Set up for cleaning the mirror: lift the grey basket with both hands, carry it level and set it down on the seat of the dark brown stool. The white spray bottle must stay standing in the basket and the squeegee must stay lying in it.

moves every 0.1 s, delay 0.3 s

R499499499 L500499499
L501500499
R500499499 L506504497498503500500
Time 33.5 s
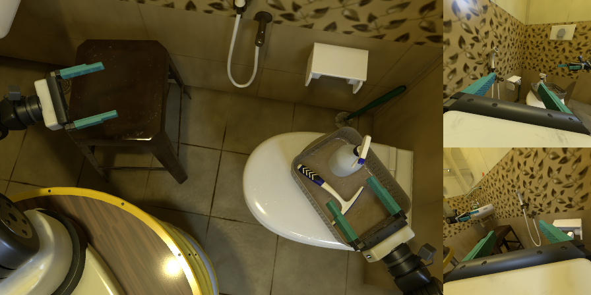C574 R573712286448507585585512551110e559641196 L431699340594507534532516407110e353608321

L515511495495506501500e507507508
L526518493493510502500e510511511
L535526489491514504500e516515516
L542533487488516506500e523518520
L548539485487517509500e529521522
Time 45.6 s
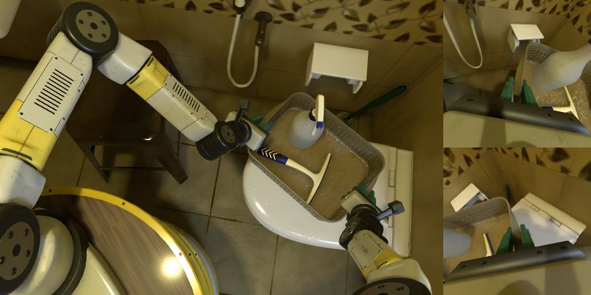C574 R594751297533576556576513437019e551618228 L524751343550573547577487438019e427649343

R455497532501490502500e492503515 L446498506499491498500
R454499532502490502500 L446499505500491499500
R454499533502490502500 L446499505500491499500
R453499532502490502500 L447499506500492499500
R452499532502490502500 L447499506500492499500
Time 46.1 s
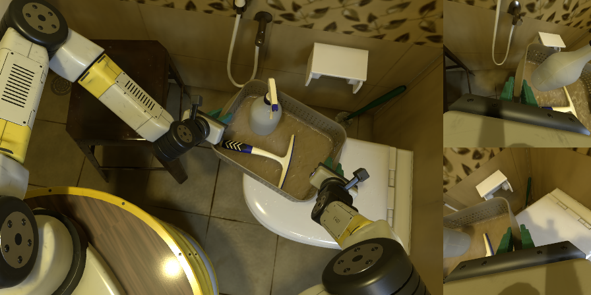C574 R571749314522576561587513452019e543616240 L494749346541572555587486453019e403649343

R452499532502490502500e483505521 L448499505500492500500
R452498532502490502500 L449499505500492500500
R452498531501491502500 L450499506500492499500
R452498531501491502500 L451499506500492500500
R452498531502491502500 L452499505500492500500
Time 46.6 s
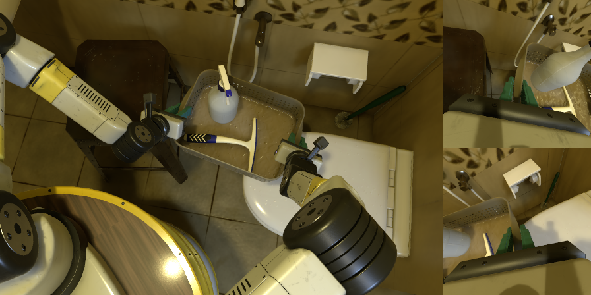C574 R546749332511576564594513468019e531616255 L465749350531572562594486469019e380647338

R452498530502491502500e480508518 L452499506500492500500e470489485
R451498530502491502500e479509517 L453499506500493500500e471487485
R451498530501491502500e482511514 L453499506500493500500e472488484
R451498530501491502500e483512512 L454499506500493499500e474488483
R451497529501492503500e478511514 L455499507500493500500
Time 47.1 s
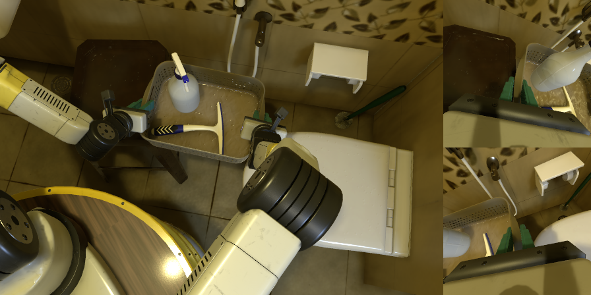C574 R520750349501576564598513483019e516618267 L437749354521572566598486484019e361641329

R451497528501492503500 L455499507500493500500
R450497528502492503500 L455499508501493500500
R451498528502492503500 L456499508501494500500
R451498528501492503500 L456499507500494500500
R450497527501493502500 L457499508500494500500
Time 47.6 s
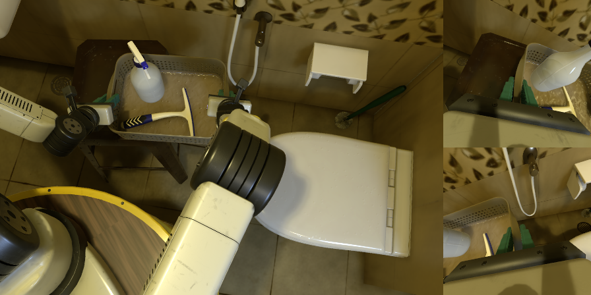C574 R494749365492576564599513498019e501621276 L412749358511572568599486499019e347633318

R450498527501493502500 L457499508500494500500
R450500527501493503500 L458501508500494500500
R452502526501493503500 L460503509501494499500
R457504522502494503500 L465506508501495499500
R465506517501496503500 L472508506501497500500
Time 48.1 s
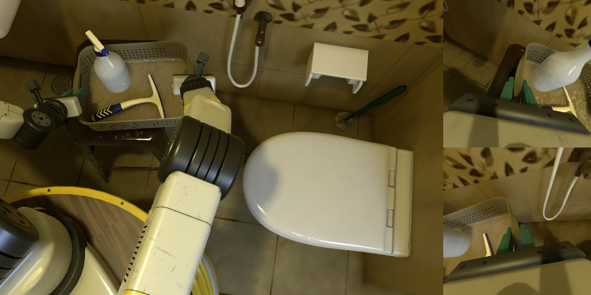C574 R468750380483577562599513511019e489632280 L387749362502573569598486512019e338627308

R478507510501497503500 L483509504500498500500e499506498
R489507504 L493508502e501508502
R496506500 L499508500e501509502
R498505498 L501507500
R500505498 L502506500
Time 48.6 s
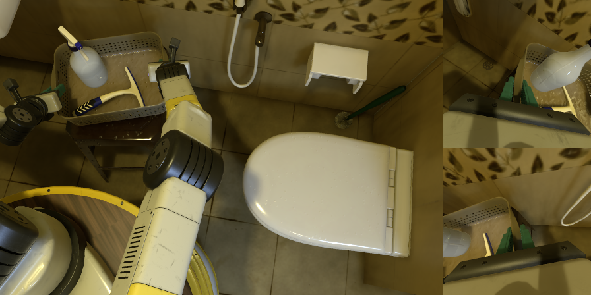C574 R453754389478577560597513518019e483646280 L373753365497572569597486519019e334628304

R500503498 L503505500
L503504499
R500501496
hold
hold
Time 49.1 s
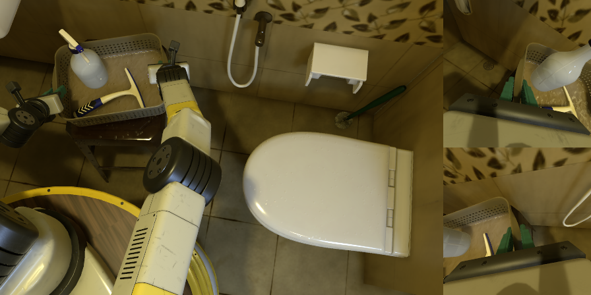C574 R452757389478575562597513519019e482652279 L373757365496571570597487519019e335632303

R499501497499500502527 L502501499499501498527
hold
R499500497 L502500499
R499499496
R500498496 L499498500
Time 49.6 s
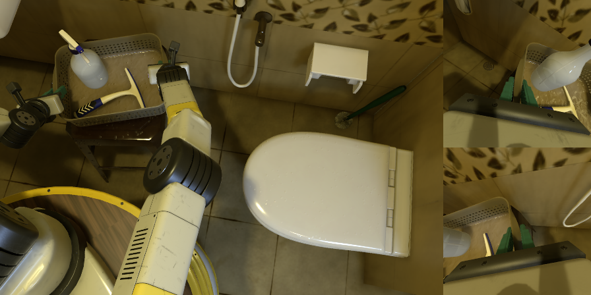C574 R452757390478575562597513519019e482652279 L373757365496571570597487519025e335632304

R501495497 L500496499
R503486496 L499487496
R504475494 L498476492
R508465491 L495466489
R512459489499500500540 L492460486500500500540
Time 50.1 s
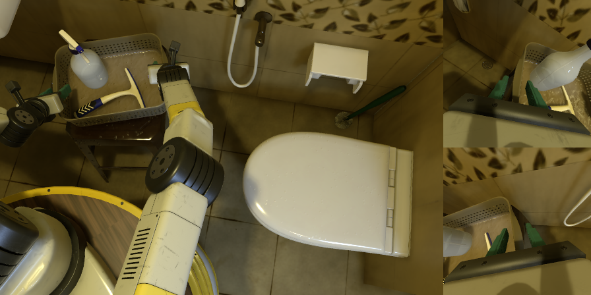C574 R452755389477576561597515519046e484649279 L373755365498572569597486518046e334629303

R515457489499500500540 L490459484500500500540
R517457489500500500540 L488459484500500500540e498455484
R519458489500500500540 L486459484500500500540
R520460489500500500540 L485461484500500500540
R516466491500500500524 L486468485500500500526
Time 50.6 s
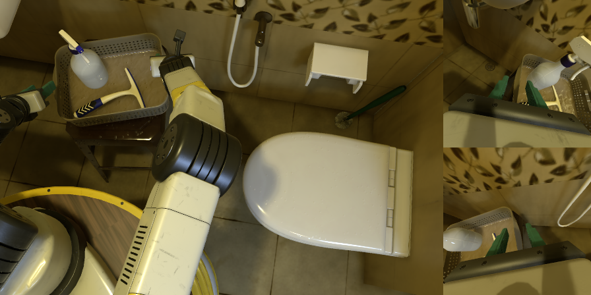C574 R459734384477575561597515518065e491622280 L369734358497572569597486518062e331608295

R513475493 L489476488
R507486496 L495486494
L498495498
hold
R500499499
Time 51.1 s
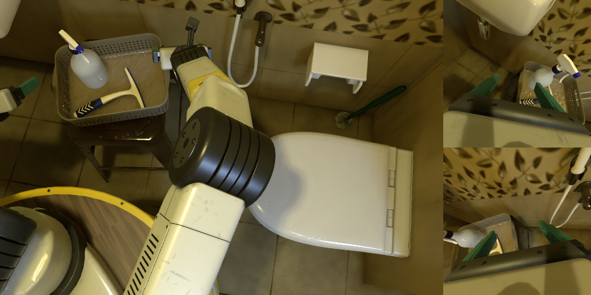C574 R467719380477576561597515518110e499608275 L363719351497572569597486518110e332591285

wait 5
R501499498
hold
R501499498
hold
hold
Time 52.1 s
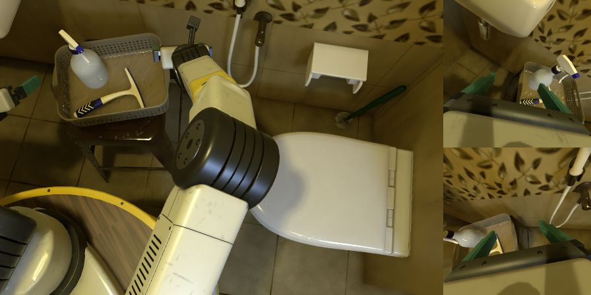C574 R468719380477576561597515518110e500608275 L363719351497572569597486518110e332591285

hold
hold
hold
hold
hold
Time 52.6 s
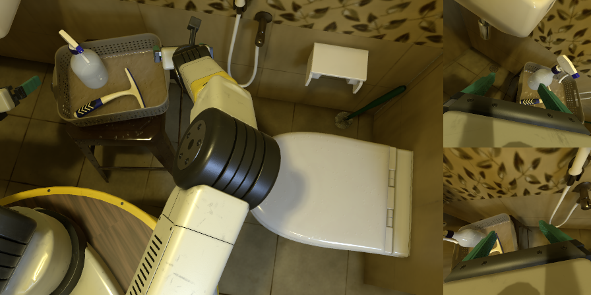C574 R468719380477576561597515518110e500608275 L363719351497572569597486518110e332591285

hold
hold
hold
hold
hold
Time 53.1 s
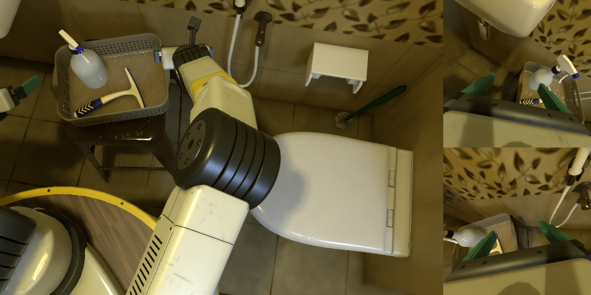C574 R468719380477576561597515518110e500608275 L363719351497572569597486518110e332591285

done
